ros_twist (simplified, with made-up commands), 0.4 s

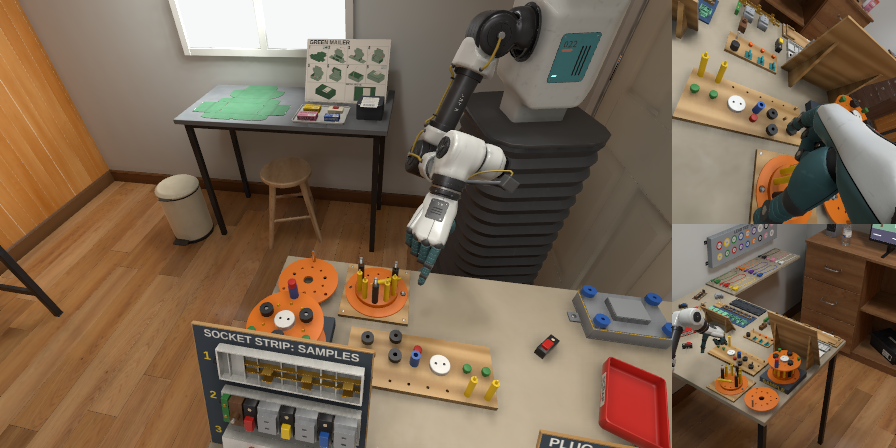R 451 -372 158, 0 0 -100, 85 -53 -1, 70, tips 15 -11 123, 15 104 124, 6 44 75, -10 40 66, -21 40 59. Base. Camera 938 -551 685, -76 -2 -65, 0 100 -4

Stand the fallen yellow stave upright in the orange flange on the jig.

twist: {linear: {x: -0.046, y: -0.027, z: 0.037}, angular: {x: -0.28, y: 0.04, z: 0.26}}
gripper: {position: 0.037}
thumb: {thumb_x: 0.000, thumb_y: 0.053, thumb_z: 0.003}
index: {index_x: 0.000, index_y: -0.055, index_z: 0.002}
middle: {middle_x: 0.000, middle_y: 0.000, middle_z: 0.000}
ring: {ring_x: 0.000, ring_y: 0.000, ring_z: 0.000}
little: {little_x: 0.000, little_y: 0.000, little_z: 0.000}
cmd_vel: {linear: {x: 0.000, y: 0.000}, angular: {z: 0.000}}
